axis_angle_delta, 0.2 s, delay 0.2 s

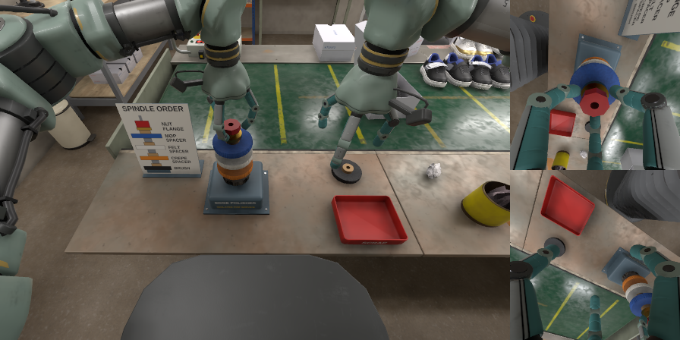R 431 -183 1081, 0 0 -100, -1 100 0, 114, tips 0 -65 146, 56 33 146, -56 33 146. L 510 56 1055, 0 0 -100, 72 69 0, 50, tips 0 33 146, 29 -16 147, -29 -16 146. Base. Head 0 50. Camera 104 -1 1384, 64 0 -77, 0 -100 0

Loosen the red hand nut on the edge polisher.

right position: 0.0 0.0 0.0; thumb: 0.0 0.0 0.0; index: 0.0 0.0 0.0; middle: 0.0 0.0 0.0
left position: 0.0 0.0 0.0; rotation: 0.00 -0.01 -1.00 59.0; gripper: 5.0; thumb: 0.0 0.0 0.0; index: 0.0 0.1 0.0; middle: 0.0 0.0 0.0
base: 0.0 0.0 0.0
head: 0.0 -0.1
